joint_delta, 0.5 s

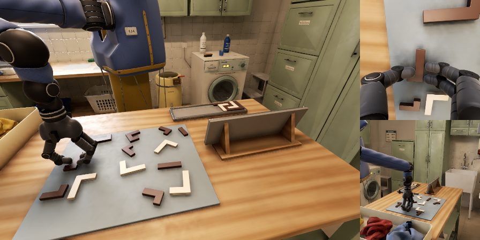R joints 106 68 -122 108 -72 0 64, 654 -528 18, 0 0 -100, 44 90 0, 19, tips 0 -21 159, 15 20 160, -15 20 160. Torso joints 676. Camera 1202 -486 430, -69 51 -52, 60 80 -1

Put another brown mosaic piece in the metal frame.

R499500500501501499500490t500503500i500495500m500494500
